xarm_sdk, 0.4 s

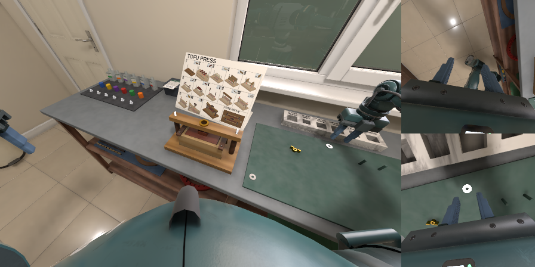R 429 -607 72, 1 0 -100, -48 -88 0, 36. L 328 429 218, -1 -1 -100, 42 -91 0, 60. Base. Camera 110 -6 478, 69 -6 -72, -8 -100 0
right.set_servo_cartesian([429.4, -606.7, 71.9, -179.8, -0.5, -28.9])
right.set_gripper_position(281)
left.set_servo_cartesian([328.4, 429.1, 217.9, 179.8, 0.5, 25.1])
left.set_gripper_position(460)
base.move(0.0, 0.0, 0.0)

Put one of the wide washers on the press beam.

right.set_servo_cartesian([433.8, -605.1, 36.7, -179.8, -0.5, -28.9])
left.set_servo_cartesian([328.3, 429.1, 218.1, 179.8, 0.4, 25.1])
base.move(-0.1, -0.2, 0.0)
